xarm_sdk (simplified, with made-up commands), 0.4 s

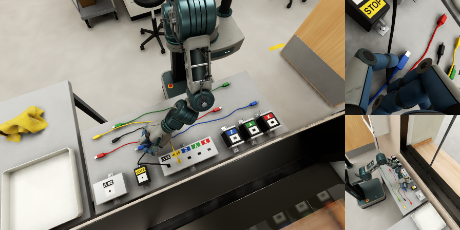R 511 -416 35, 7 -69 -72, -99 -10 0, 24, tips 0 -22 158, -17 0 122, 0 20 157, 23 0 94. Base. Camera 692 -316 717, -38 7 -92, 27 96 -4
arm.set_servo_cartesian([511.4, -416.4, 34.6, 179.8, -43.9, -84.0])
arm.set_gripper_position(126)
arm.move_thumb(0.0, -22.5, 157.6)
arm.move_index(-17.1, 0.0, 122.1)
arm.move_middle(0.0, 20.3, 157.3)
arm.move_ring(22.5, 0.0, 94.1)
base.move(0.0, 0.0, 0.0)

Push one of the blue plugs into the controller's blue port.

arm.set_servo_cartesian([512.5, -427.9, 19.2, 180.0, -44.0, -84.0])
arm.set_gripper_position(125)
arm.move_thumb(0.0, -22.4, 157.6)
arm.move_index(-24.9, 0.0, 107.7)
arm.move_middle(0.0, 20.7, 157.3)
arm.move_ring(23.5, 0.0, 98.1)
base.move(0.2, 0.0, 0.0)
